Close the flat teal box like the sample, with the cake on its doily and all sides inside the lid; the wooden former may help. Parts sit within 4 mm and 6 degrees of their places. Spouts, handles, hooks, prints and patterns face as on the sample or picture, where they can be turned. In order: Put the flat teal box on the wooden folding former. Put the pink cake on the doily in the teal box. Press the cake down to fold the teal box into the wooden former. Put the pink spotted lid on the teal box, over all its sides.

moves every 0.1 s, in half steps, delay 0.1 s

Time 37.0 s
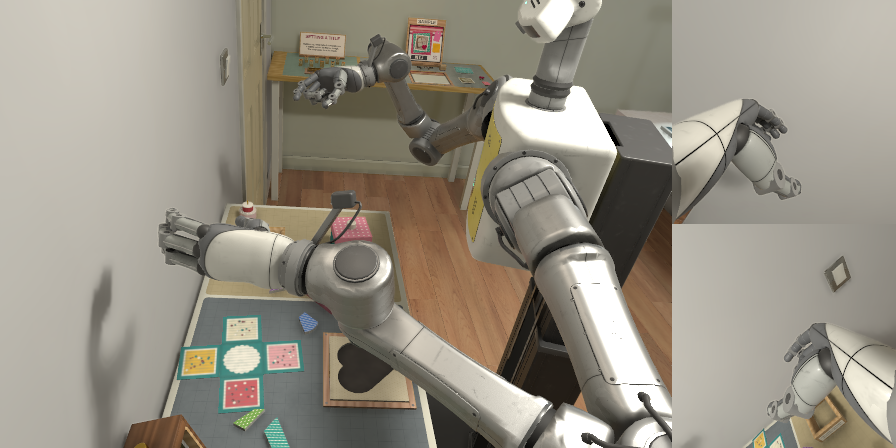C533 R493607536449538423421513560041t512510631i516587629m506547581r489543571e581652595 L466597393452530582587523543071t511493634i525406635m506406635r489405631e582605313

R477576433513516478500t502509492i500491496e438506468 L501582539467506502500t502489500i500511500m500510500r500511500
R477576433514518480500t502510496i501490499e435508461 L501582537467506502500t502490500i500511500m500511500r500511500
R477578434514518480500t502508499e432510451 L501582537467506502500t501491501i500510500m500511500r500511500
R477578434514516480500i501495500e430496458 L503582538467506502500t501491501i500507500m500510500r500510500
R477576432514516480500t501504500i501496500e423472474 L503582538467506502500t501492500i500506500m500505500r500505500
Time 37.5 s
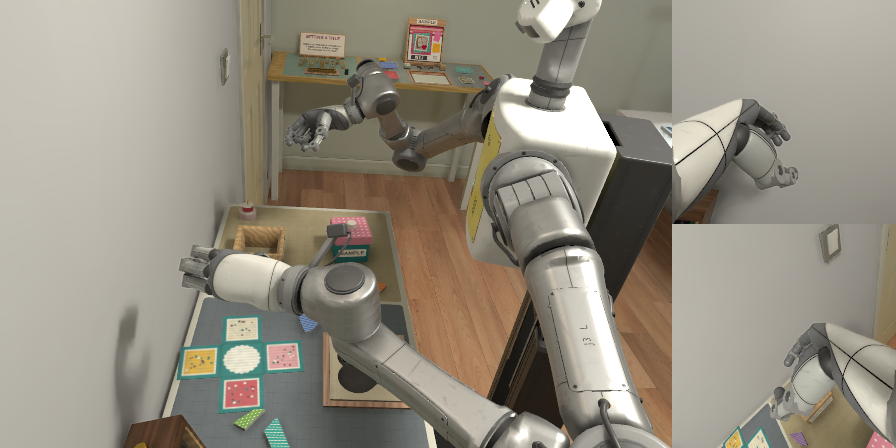C533 R485630518446556437435520573020t515524622i517574624m506547580r489543571e564654585 L466621403454553572588536530038t514477634i525423636m506423635r489423631e573610314

R475576434513518478500t500504500e415454480 L501582539466506502500t501497500i500504500m500503500r500503500
R475578434513518478500t501504500i500498500e411448473 L501582539466506502500t500499500i500501500
R475578434514516480500t500501500e410448461 L501582539467506502500t500494498i500503499m500503499
R477578434513516478500t500504499i500495498m500500499r500500499e411450448 L504584540467506502500t500498500i500501500m500501500
R477578433513516478500t500501500i500499500m500500499r500501500e414452435 L504584540467506502500
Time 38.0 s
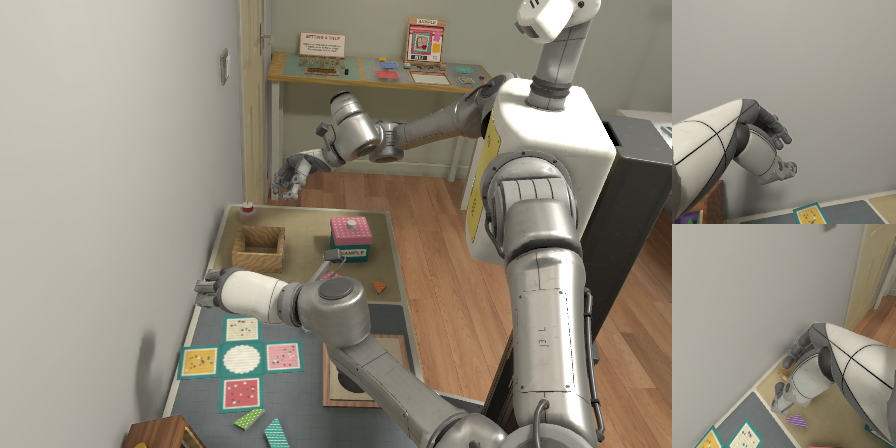C533 R478653500449573454452520585014t516529622i518570624m506547580r489543571e541641575 L466646413455571554588546513024t515469634i525429635m506429635r489428631e559616318

R475578432513516478500t500503499i500498499r500501500e420454425 L504584540467506502500
R475578434513516478500t500501500i500501501m500500501r500500501e425456415 L502584541467504502500
R477578433513516478500e432458408 L502584543467504502500
R475580434513516478500e440462399 L504586540467506500500
R476578436512516481500e449464393 L503586538467506502500
